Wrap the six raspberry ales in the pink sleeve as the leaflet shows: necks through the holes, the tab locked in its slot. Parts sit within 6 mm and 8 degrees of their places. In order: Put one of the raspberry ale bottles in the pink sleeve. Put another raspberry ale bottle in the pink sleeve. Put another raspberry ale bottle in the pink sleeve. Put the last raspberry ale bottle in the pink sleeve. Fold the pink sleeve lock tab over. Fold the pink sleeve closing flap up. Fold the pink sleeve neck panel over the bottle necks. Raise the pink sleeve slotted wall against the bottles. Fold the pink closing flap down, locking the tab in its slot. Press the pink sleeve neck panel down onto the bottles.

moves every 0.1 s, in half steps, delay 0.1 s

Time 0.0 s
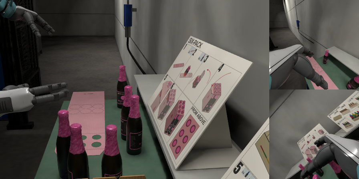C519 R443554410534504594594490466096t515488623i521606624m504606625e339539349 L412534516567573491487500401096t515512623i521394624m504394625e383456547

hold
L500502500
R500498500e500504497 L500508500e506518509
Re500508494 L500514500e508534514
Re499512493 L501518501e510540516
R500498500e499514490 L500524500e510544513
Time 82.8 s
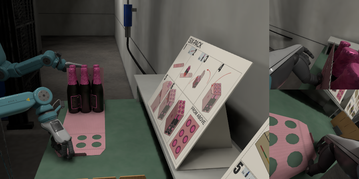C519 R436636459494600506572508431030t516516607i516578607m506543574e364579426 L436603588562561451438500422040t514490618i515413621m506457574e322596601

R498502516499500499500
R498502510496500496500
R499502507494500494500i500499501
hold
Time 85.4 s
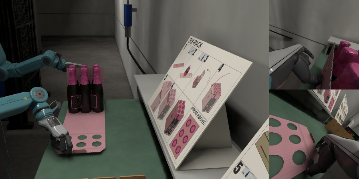C519 R436634462510599490571486431030t516516607i516580608m506543574e363582430 L436603588562561451438500422040t514490618i515413621m506457574e322596601

R498488516492498491500e506500509
R498486521497498494500e508498509
R500486525499498496500i501494498
R498488527i501493498
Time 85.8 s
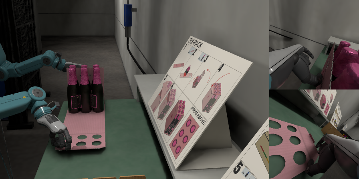C519 R435631464517597484570476433031t516516607i515581608m506543574e364583432 L436603588562561451438500422040t514490618i515413621m506457574e321596601

R498490524
R498496516
Ri501495499 Lt501502500
R499502504
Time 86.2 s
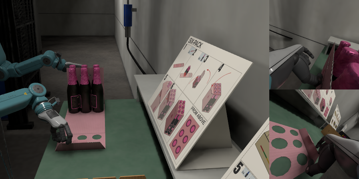C519 R435629467518597483570475433030t516516607i516578607m506543574e364583434 L436603588562561451438500422041t514491618i515413621m506457574e321596601

Ri500496500
hold
Ri500497501
R499500499t500497503i500499504
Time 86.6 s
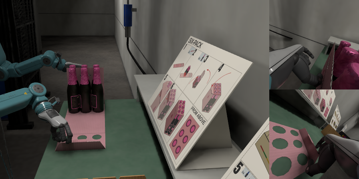C519 R435629468518597483570475433029t516516607i516577607m506543574e365583434 L436604588562561451438500422041t514491618i515413621m506457574e321596601

R499490487t499492510i499506514 Lt502503500
R502478473504498499500t500491513i500508516
R505474459516494493500i501507511
R503478449526490486500t499497504i500504503
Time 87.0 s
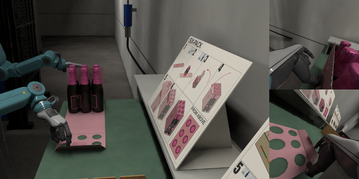C519 R436626464519597486571476433041t515508618i515585622m506543574e362581427 L436604588562561451438500422042t515492618i515413621m506457574e321596601

R503480443528488483500i500502498
R505482445528486483500t499500500e454450413
R503488449530486482500e454444419
R502494453530486479500 Lt501503499
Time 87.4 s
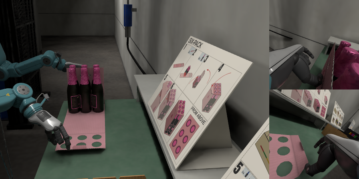C519 R437622453531595509575481436044t514507620i516587622m506543574e352571409 L436603588562561451438500422042t515492618i515413621m506457574e321596601

R499510465524488476500t499500500
R496524479519490476500
R497536494514492475500t501500500 Lt501503500
R500540508510494476500 Lt501503500
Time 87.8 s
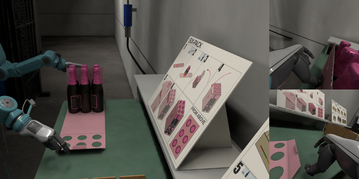C519 R437624447545585527577479439044t514507620i516588621m506543574e343568404 L436603588562561451438500422043t515493617i515413621m506457574e321596601

R507528527506496486500
R514512540501500493500 Lt501504500
R508502548
R495496552e508522523
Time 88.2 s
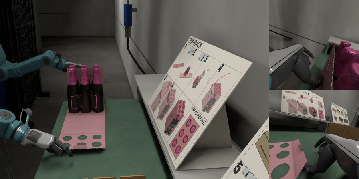C519 R439629453552579532576474440044t515507620i516588621m506543574e342575409 L436603588562561451438500422043t515493617i515413621m506457574e321596601

R488490554
R487482549503498500500t500499500
R491452537506498500500t499499500 Lt501504500
R495420524507496501500t500499500
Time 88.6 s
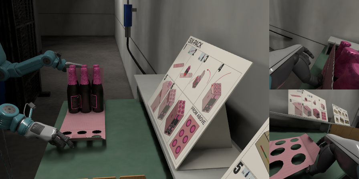C519 R437627464552579532576474440044t515507620i516588621m506543574e343579413 L436603588562561451438500422043t515493617i515413621m506457574e322596601

R498404524508494503500t501500500e523468475 Lt500505500
R498398533510494502500e529470481
R497398540510494502500e530482493
R495402547510494502500e534492506
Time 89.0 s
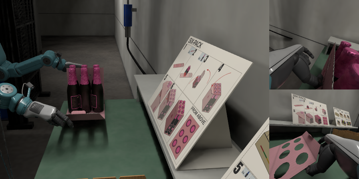C519 R436607470551577539578478441045t515506620i516588621m506544574e347574409 L436603588562561451438500422044t514494617i515413621m506457574e322596601

R495408555510494502500e541502519 Lt501505499
R496412562510494502500e549508533
R495420569511494503500e555514547 Lt501506499
R493424573513494502500t500501500e559518560 Lt501506500
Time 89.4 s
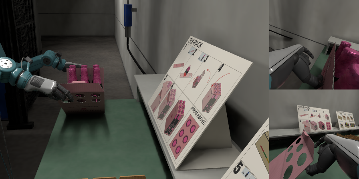C519 R435587482548575546581484443044t515506620i516588621m506544574e356574413 L436603588562561451438500422045t514495616i515413621m506457574e322596601

R492432581511494500500e561518571 Lt501507500
R492438586510494502500e563514581 Lt501507500
R492444592510494502500e561508591 Lt500505500
R492452595510494502500t500500499e554506595 Lt501508499
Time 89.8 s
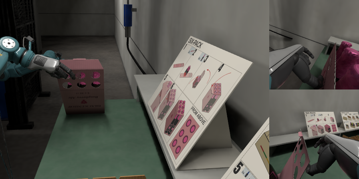C519 R434572500545571554583489445043t515507620i516588621m506544574e369577428 L436603588562561451438500422048t514497616i515413621m506457574e322596601

R490462596510494502500t498500500e546502595 Lt501505499
R489468600510496502500t500499500e537498595 Lt501508499
R489476603511496500500t501499500e527496594 Lt501508499
R490484605511494500500e517496589 Lt501504499
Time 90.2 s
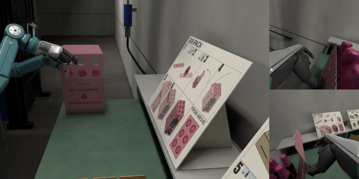C519 R431563522542567561585494448043t513507620i516588621m506544574e379578449 L436603588562561451438500422049t514499616i515413621m506457574e322596601

R490494602510494502500e509498584 Lt501503499
R490498593510494502500e502496574
R492500569508496500500e498496552
R494502545506498500500t500500501e498498533
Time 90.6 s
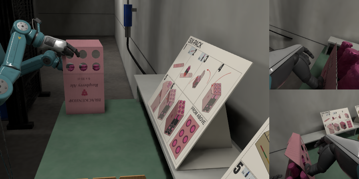C519 R429560546538563568588499452044t515507620i516588621m506544574e382577470 L436603588562561451438500422050t514500615i515413621m506457574e322596601

R497502523 Lt501503500
Rt499499501 Lt500503500
hold
Lt499503499
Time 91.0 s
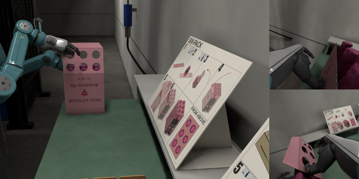C519 R428560550538561569588500452044t514507621i516588621m506544574e382576472 L436603588562561450437500422050t513500615i515413621m506457574e322596601

hold
Rt500499499
hold
R501502499
Rt501499500
Rt500499500
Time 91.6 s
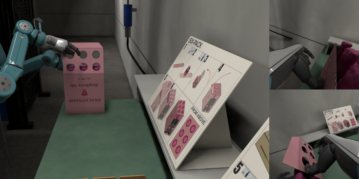C519 R429561550538561569588500452045t514506620i516588621m506544574e381577472 L436603588562561450438500422050t513500615i515413621m506457574e322596601

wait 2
R500502506500496497500
R498504513500492494500t501500500
R500508523500484489500
R501510533500478483500 Lt501503500
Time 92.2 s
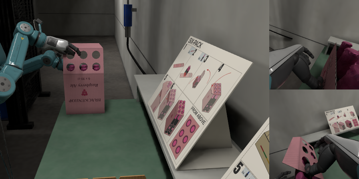C519 R429561553536560572591496458044t514506620i516588621m506544574e381577470 L436603588562561450438500422050t513500615i515413621m506457574e322596601

R500512537502474482500t500501500
R501512535502472479500
R501512533502470479500t499501499
R501512530502470479500e506494469
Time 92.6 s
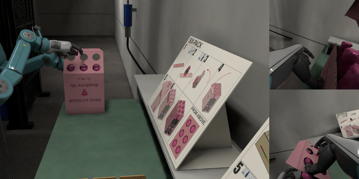C519 R429564560530555578595483475043t514507620i516588621m506544574e381578467 L436603588562561450438500422050t513500615i515413621m506457574e322596601

R498512530502472479500t499501499e507492470
R498514527502472479500
R498516527502472479500t499501500
R498518527502472482500
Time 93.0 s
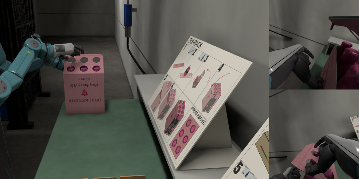C519 R428566567521551584595468495042t513509619i516588621m506544574e382576461 L436603588562561450438500422050t513500615i515413621m506457574e321596601

R497520523502478484500 Lt501503500
R498520518502484487500t499501500
R498522516501490493500
R498522513500494497500t500500499
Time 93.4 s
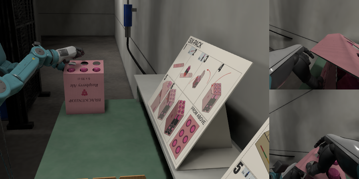C519 R427571572513548587590458509040t512510619i516588621m506544574e382576459 L436603588562561450438500422050t513500615i515413621m506457574e321596601

R497524511t500499500
R500524508t501499500
R500522506
R501518504
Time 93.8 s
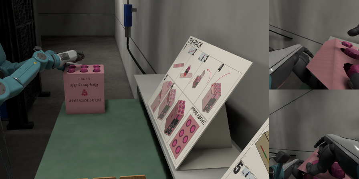C519 R427576574512548587590458511041t513510618i516588621m506544574e381578461 L436603588562561450438500422050t513500615i515413621m506457574e321596601

R501514501
R501510501
hold
Rt499500500
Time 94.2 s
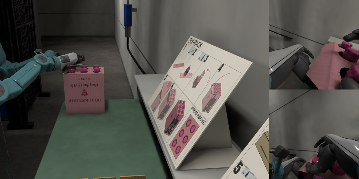C519 R427578574512548587590458511040t514510618i516588621m506544574e379579461 L436603588562561450437500422050t513500615i515413621m506457574e321596601

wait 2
R500498500 L501488521
R500496500 L504474544
L509454555t501497503e516482551
R500498500t499499500 L514440551t501494504
Rt499499500 L515436530t501492504
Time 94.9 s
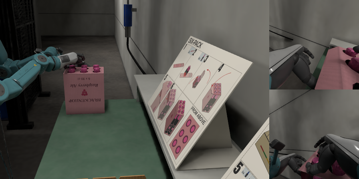C519 R427578574513548587590458510040t514510618i516588621m506544574e379579461 L437598595562561451438500422052t514502616i515413621m506457574e323594608

L518442507t501493502
R500500500 L517470486t500496501
L513502473t500499501
L507518473
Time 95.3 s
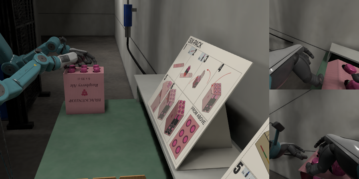C519 R427577574513548587590458510041t513510618i516588621m506544574e379579461 L441587597561561451438499422043t515493620i515413621m506457574e331592610

L505522476t499501500
Rt500499501 L502518479
Rt501497502 L502510482
Rt502497502 L502502482
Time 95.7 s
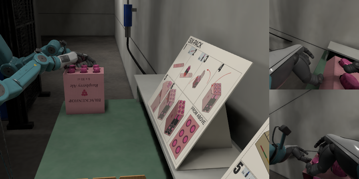C519 R427578574513548587590458510041t513509619i516588621m506544574e379579461 L442591593562561451438500422043t515493620i515413621m506457574e331593607

Rt502498501 L502500484
Rt501499500 L503500486t500502500
L502500487t501503500
R500504500 L502500487
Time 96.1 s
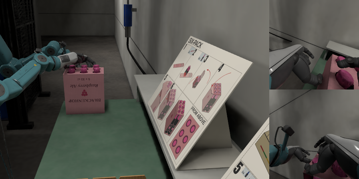C519 R427578574513548587590458510044t515507620i516588621m506544574e379579461 L442591590562561451438500422042t513492620i515413621m506457574e331593605

R500508500 L500500489
R500508500t499500500e500500497 L502500490t503504501
R501508499t497499500e501500499 L502502490
Re499500499 L503502492t504506501
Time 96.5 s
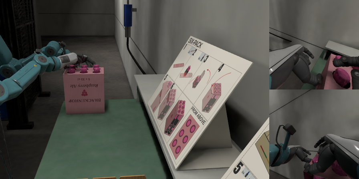C519 R427578575512548587590458510043t517508620i516588621m506544574e379579461 L442591588562561451438500422041t512491620i515413621m506457574e332594603

Rt496498500 Lt505506500
Rt495498500
Lt505506499
Rt495497500
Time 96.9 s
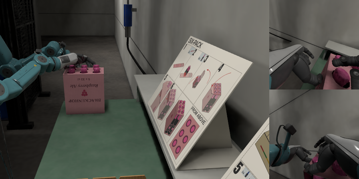C519 R427578574512548587590458511043t517508620i516588621m506544574e379579461 L442591588561562451438500422042t513492620i515413621m506457574e332594603

R501506501t494497500 L500500500t505506499
R500506503 L499498507t506506500
R500506506 L496496513
R500506508 L494496520t504503499e494496520
R500506508t494497500 L487494532t502501499e487494530
